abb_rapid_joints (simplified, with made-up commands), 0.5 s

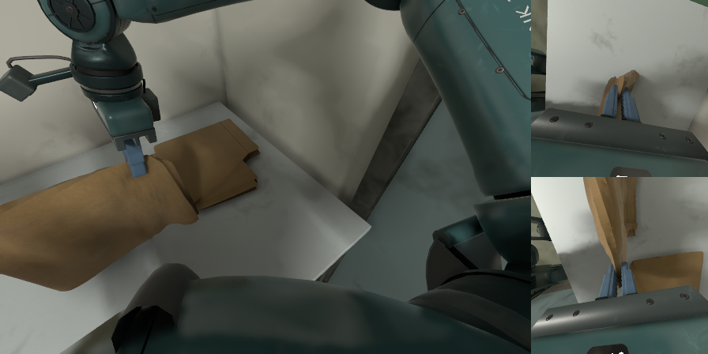R joints 117 6 -106 88 123 -70 -34, 413 76 1058, -3 18 -98, 95 32 3, 9. L joints 110 61 -94 123 -78 109 -10, 353 279 1062, -5 22 -97, 95 31 3, 8. Torso joints 395. Base. Head -20 49. Camera 103 -27 1320, 62 -23 -75, -34 -94 0
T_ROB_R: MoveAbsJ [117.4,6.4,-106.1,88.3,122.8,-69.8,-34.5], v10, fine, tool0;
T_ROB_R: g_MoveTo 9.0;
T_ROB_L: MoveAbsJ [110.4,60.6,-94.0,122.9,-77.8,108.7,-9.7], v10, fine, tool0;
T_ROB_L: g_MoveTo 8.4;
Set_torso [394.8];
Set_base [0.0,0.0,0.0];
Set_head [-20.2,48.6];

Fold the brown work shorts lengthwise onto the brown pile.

T_ROB_R: MoveAbsJ [121.3,6.6,-104.0,86.2,123.4,-71.6,-33.8], v100, fine, tool0;
T_ROB_R: g_MoveTo 7.4;
T_ROB_L: MoveAbsJ [123.2,58.5,-101.7,119.1,-75.1,108.0,-14.5], v150, fine, tool0;
T_ROB_L: g_MoveTo 6.3;
Set_base [0.0,0.1,0.0];
Set_head [-20.2,48.5];
